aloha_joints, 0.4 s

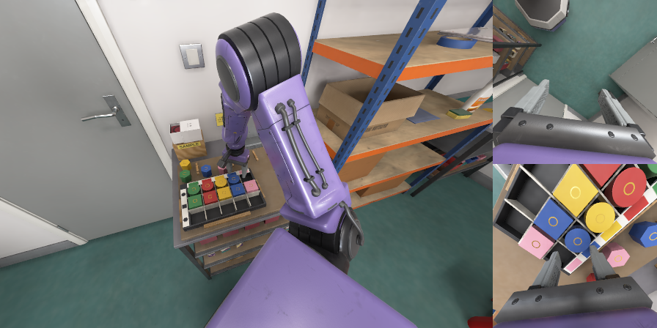R joints 148 0 -25 117 32 -41 41, 423 -389 848, 0 -1 -100, 94 35 0, 56. L joints 165 -14 -38 98 49 -94 -12, 429 403 1099, 0 0 -100, 0 100 0, 94. Torso joints 663. Base. Head -50 47. Camera 101 -61 1379, 44 -53 -73, -77 -64 0
[2.877, -0.239, -0.668, 1.717, 0.847, -1.638, -0.208, 1.00, 2.589, 0.000, -0.429, 2.036, 0.561, -0.722, 0.720, 0.59, 0.663, 0.000, 0.000, 0.000, -0.881, 0.812]

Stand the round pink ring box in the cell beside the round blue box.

[2.877, -0.238, -0.669, 1.717, 0.847, -1.637, -0.209, 1.00, 2.618, 0.198, -0.648, 1.962, 0.466, -0.766, 0.544, 0.59, 0.663, 0.000, 0.000, 0.000, -0.881, 0.812]
